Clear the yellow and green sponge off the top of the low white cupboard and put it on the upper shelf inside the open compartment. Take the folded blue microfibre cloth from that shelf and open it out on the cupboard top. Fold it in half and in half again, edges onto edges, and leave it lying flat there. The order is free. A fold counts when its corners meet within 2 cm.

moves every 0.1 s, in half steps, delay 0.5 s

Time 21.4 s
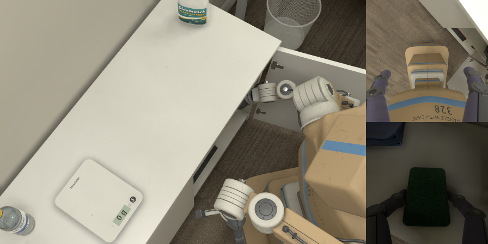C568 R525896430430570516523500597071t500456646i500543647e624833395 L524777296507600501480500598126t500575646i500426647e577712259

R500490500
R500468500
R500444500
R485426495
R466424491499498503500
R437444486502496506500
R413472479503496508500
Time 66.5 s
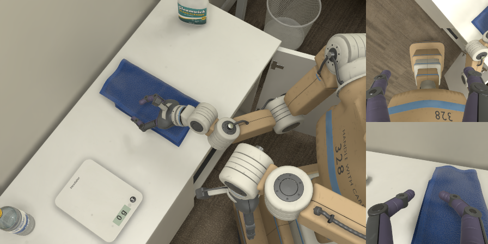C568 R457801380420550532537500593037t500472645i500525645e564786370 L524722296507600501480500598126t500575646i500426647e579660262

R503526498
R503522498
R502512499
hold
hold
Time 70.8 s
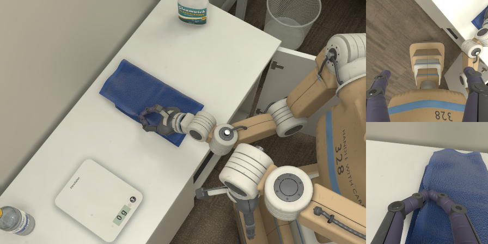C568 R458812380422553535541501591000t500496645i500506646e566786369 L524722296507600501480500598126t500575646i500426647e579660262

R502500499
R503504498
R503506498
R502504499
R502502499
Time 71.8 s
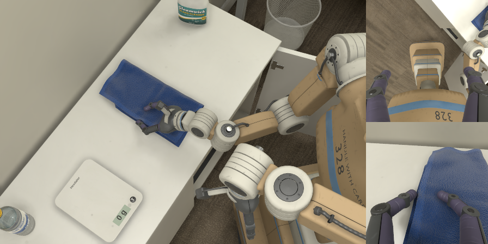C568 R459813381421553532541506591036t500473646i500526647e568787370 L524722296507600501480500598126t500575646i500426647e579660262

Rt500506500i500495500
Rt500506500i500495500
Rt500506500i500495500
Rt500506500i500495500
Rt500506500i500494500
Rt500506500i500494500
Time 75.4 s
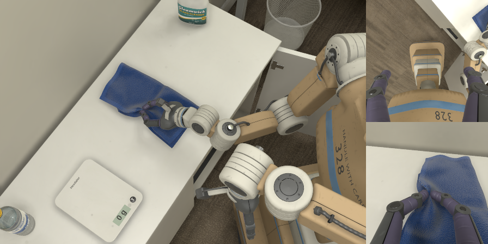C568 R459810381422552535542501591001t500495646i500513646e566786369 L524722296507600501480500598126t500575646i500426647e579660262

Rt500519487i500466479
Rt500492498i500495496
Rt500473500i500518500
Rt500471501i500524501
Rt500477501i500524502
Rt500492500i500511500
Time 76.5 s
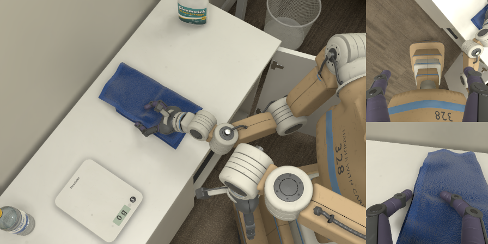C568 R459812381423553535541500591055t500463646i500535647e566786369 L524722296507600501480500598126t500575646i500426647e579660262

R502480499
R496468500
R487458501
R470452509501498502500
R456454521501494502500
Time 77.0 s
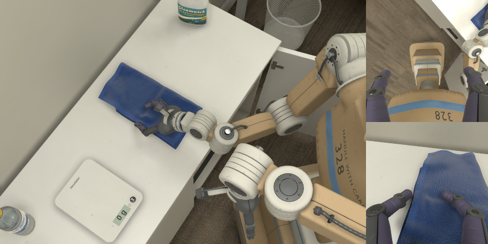C568 R459811381423553535541501591052t500465646i500534647e566786369 L524722296507600501480500598126t500575646i500426647e579660262

R442464535501490502500
R432474543501488502500
R431480544502486503500
R438482540500486504500
R451484531500490504500
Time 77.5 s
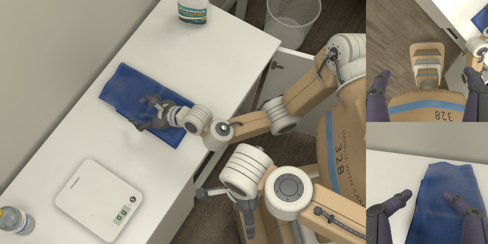C568 R453801383422552534540500592052t500465646i500534647e560783370 L524722296507600501480500598126t500575646i500426647e579660262

R468488520499492503500
R486492509
hold
R502496499
hold
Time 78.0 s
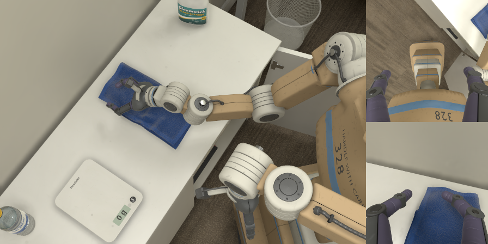C568 R435797394418550526530500595052t500465646i500534647e550778377 L524722296507600501480500598126t500575646i500426647e580660262

hold
R495514503502504499500t500506500i500494500
R484532508501508497500t500504499i500495499
R476546511500510496500t500515496i500478494
R474552512500512496500t500505500i500495500
R484548508t500502501i500498501
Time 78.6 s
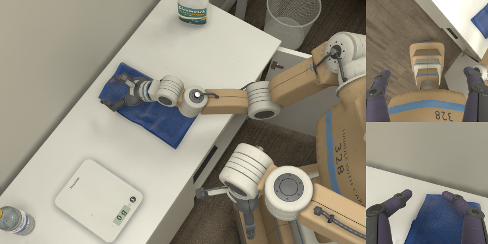C568 R433796395417550524528501596052t500465646i500534647e548778377 L524722296507600501480500598126t500575646i500426647e580660262

R495536503499504498500t500505500i500493500
R503526501t500518494i500475490
R503520498t500504499i500494499
Rt500493502i500511503
R503500498i500517506
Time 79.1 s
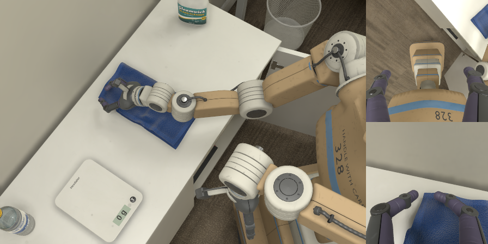C568 R427808398421552531536499593031t500475645i500523645e541771376 L523722296507600501480500598126t500575646i500426647e580660262

Rt500494502i500514504
Ri500510502
hold
Rt500504500i500497500
hold
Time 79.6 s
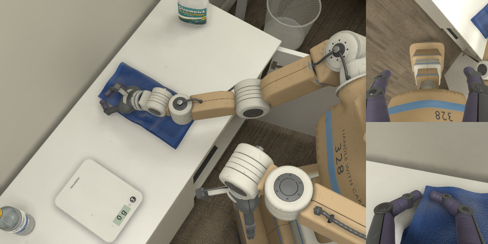C568 R427814398421553531537500593025t500478645i500519645e540770375 L524722296507600501480500598126t500575646i500426647e580660262

Rt500505500i500495500
Rt500504500i500495500
Rt500504500i500495500
Rt500504500i500495500
Rt500504500i500494500
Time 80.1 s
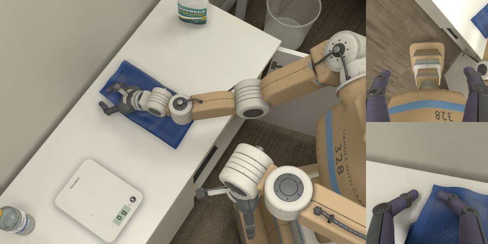C568 R427814398421553531537500593028t500479646i500524647e540770376 L524722296507600501480500598126t500575646i500426647e580660262

Rt500504500i500494500
Rt500504500i500494500
Rt500504500i500494499
Rt500504500i500494499
Rt500504500i500494500
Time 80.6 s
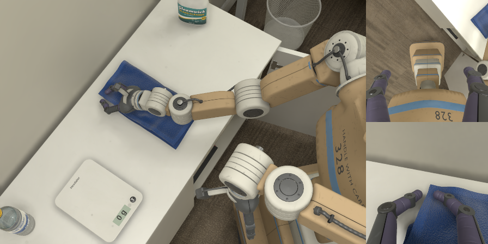C568 R427814398421553531537500593016t500485646i500518647e540770376 L524722296507600501480500598126t500575646i500426647e580660262

Rt500505500i500495500
Rt500505500i500495500
Rt500505500i500494499
Rt500506499i500493499
Rt500504498i500494497
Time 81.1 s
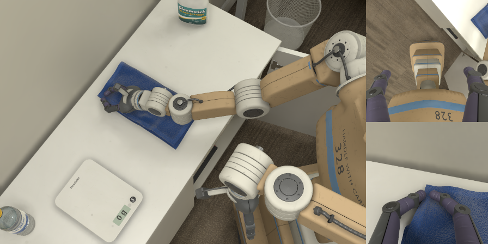C568 R427814398421553531537500593003t500491646i500511647e540770376 L524722296507600501480500598126t500575646i500426647e580660262

Rt500516491i500475486
Rt500527482i500460472
Rt500532476i500454462
hold
hold
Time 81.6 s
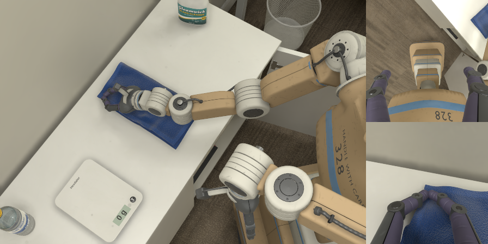C568 R427814398421553531537500593000t500497645i500507647e540770376 L524722296507600501480500598126t500575646i500426647e580660262

R503494501t500529479i500456465
R503490501t500515489i500471480
R506484506504500500500t500491499i500499496
R510482508506500498500t500478501i500517500
R509484506506500498500t500480502i500519502e502502511
R506486501
R503490501i500508501
R502496499i500503500
R502506499
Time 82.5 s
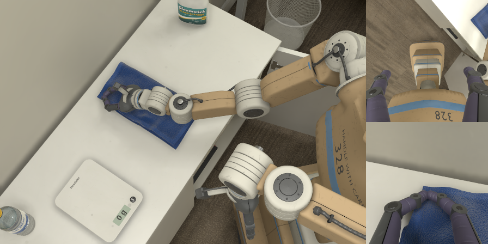C568 R428812399421553532537497593004t500488644i500509644e540771376 L523722296507600501480500598126t500575646i500426647e580660262

R503512498
R503514498
R503512498
R504508500
hold
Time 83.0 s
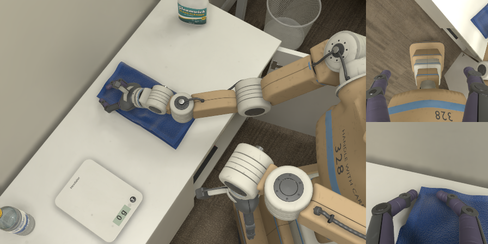C568 R428812399422553533537496593033t500475646i500525647e540771377 L524722296507600501480500598126t500575646i500426647e580660262

hold
Rt500506500i500496500
hold
Rt500506500
Rt500506500i500496501
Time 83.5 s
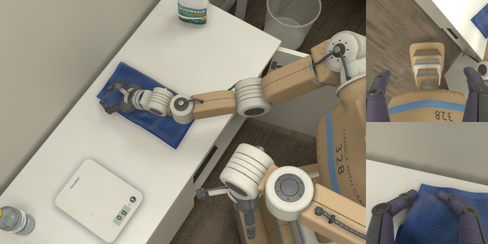C568 R428813399421552534537495593034t500475646i500525646e540771377 L524722296507600501480500598126t500575646i500426647e579660262

Rt500506500
Rt500506500i500500501
Rt500506500i500501500
Rt500506500
Rt500506500
Rt500506500
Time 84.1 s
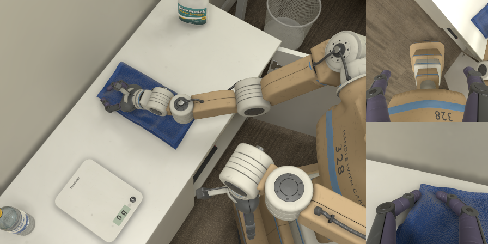C568 R428813400421552534537495593023t500483646i500523647e540771377 L524722296507600501480500598126t500575646i500426647e579660262

Rt500506500
Rt500506500
Rt500507496i500489497
Rt500518489i500469488
Rt500527480i500455475
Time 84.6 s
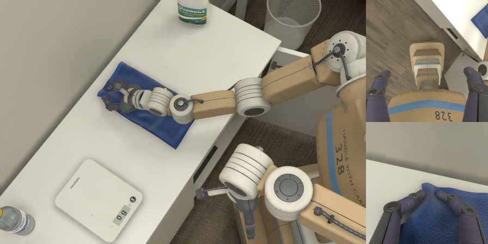C568 R428813400421552534537495593015t500493646i500524646e540771377 L524722296507600501480500598126t500575646i500426647e579660262

Rt500527479i500455472
hold
Ri500456473
hold
hold
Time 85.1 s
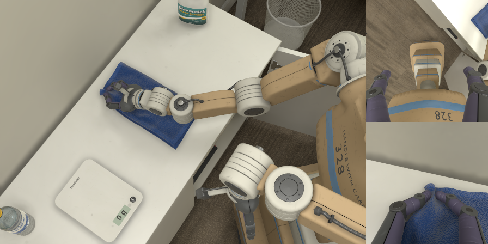C568 R428814400421552534537495593001t500502644i500519645e540771377 L524722296507600501480500598126t500575646i500426647e579660262

R507490500
R510472505
R511454510
R512444511
R511450510
R508462509
R505478504
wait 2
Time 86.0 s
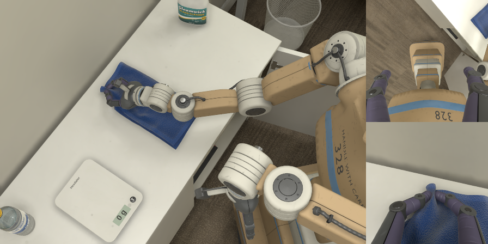C568 R429808401422553533536496593001t500501644i500519645e542773378 L523722296507600501480500598126t500575646i500426647e580660262

hold
hold
hold
R503494498
hold
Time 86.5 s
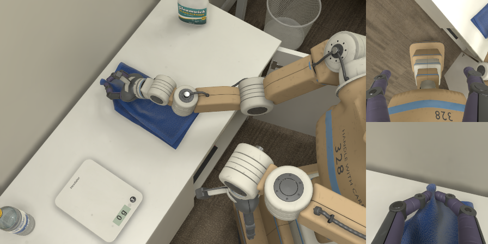C568 R430802403422553533537496593001t500501644i500519645e543774379 L524722296507600501480500598126t500575646i500426647e580660262

R503496498
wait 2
R513484513497504507500
R525470532494508516500
R536456549489514524500
R543450560487516527500
R551454572486518526500e543528523
R555464579483520522500
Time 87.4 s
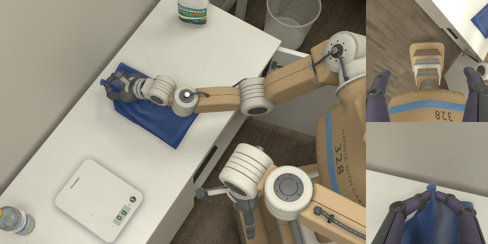C568 R430801403421552533537496593001t500501644i500519645e544774379 L524722296507600501480500598126t500575646i500426647e580660262

R557480582482518516500
R558492584480518513500
R554510582479518508500
R549526573478516507500
R542538563479514504500
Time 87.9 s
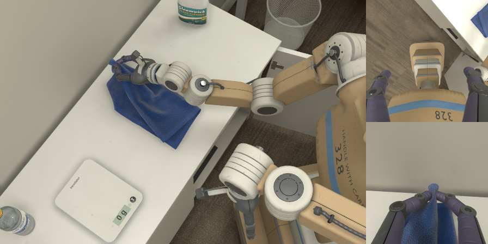C568 R441791418417540539548515587001t500501644i500519645e555782384 L524722296507600501480500598126t500575646i500426647e580660262

R540544555481514500500
R534546547486512500500e511502514
R526544538488508500500
R522538531491506501500
R517534523494504502500
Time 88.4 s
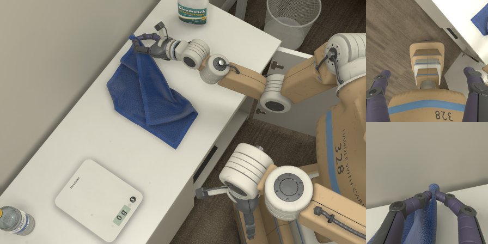C568 R454794440420540544558536573001t500502644i500519645e563785387 L524722296507600501480500598126t500575646i500426647e579660262

R509518511
hold
hold
hold
hold
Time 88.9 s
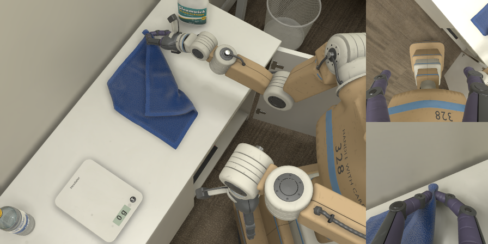C568 R462806451423545545563544564001t500502644i500519645e565786389 L524722296507600501480500598126t500575646i500426647e579660262

Rt500522483i500460477
Rt500501495i500478491
Rt500476502i500502500
Rt500470503i500513502
Rt500470503i500519503
Rt500485501i500513502
Rt500496500i500505501
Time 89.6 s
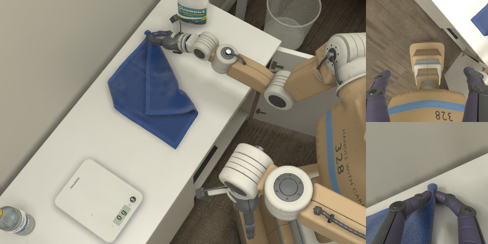C568 R462808452423545545563544563002t500499643i500518645e566786389 L524722296507600501480500598126t500575646i500426647e579660262

hold
R504494500t500502500
R506492501i500499500
R505488504
R506482506
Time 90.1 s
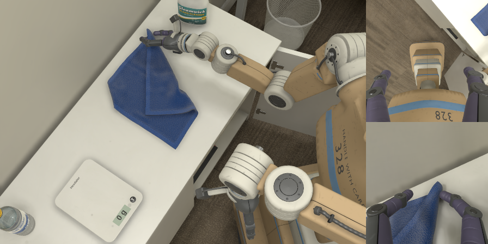C568 R462808452423545545563544563048t500467646i500532647e566786389 L524722296507600501480500598126t500575646i500426647e579660262

R506474506504496500500
R507468503508490497500
R506458498514484496500
R506450491519478493500
R506454468521476492500
R506470435519478493500e524508497
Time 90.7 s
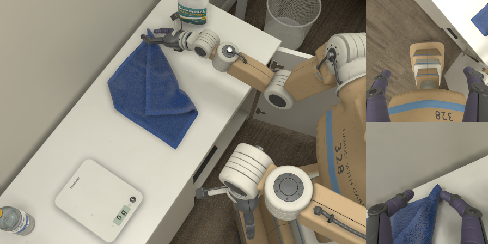C568 R463805453423545545563544564046t500469646i500531647e566786390 L524722296507600501480500598126t500575646i500426647e579660262

R503482408516482495500e529512482
R503488401514484496500
R502490399514484496500
R502490399514484496500
R503490396514484496500
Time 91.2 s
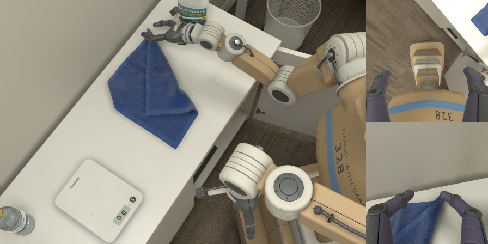C568 R464795446418544538552529580046t500469646i500531647e570787393 L524722296507600501480500598126t500575646i500426647e579660262

R502490399514484496500
R501490400513484494500e503502475
R502492399513484494500e497500473
R503490404514486496500e494500468
R503490408512486497500e490498466
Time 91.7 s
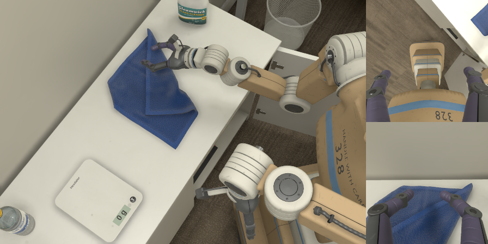C568 R464793419415543531541515590046t500469646i500531647e577790385 L524722296507600501480500598126t500575646i500426647e579660262

R502492428510490496500
R501494452505494497500
R501496476503496498500
hold
R502496496
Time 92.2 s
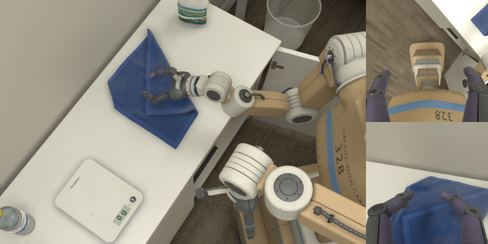C568 R464792394413543524528503596046t500469646i500531647e577790377 L524722296507600501480500598126t500575646i500426647e579660262

hold
hold
R500512500499492498500t500505500i500494500
R500532500498484494500
R498552501498478489500t500505500i500494500
R497560499497474488500t500504499i500494498
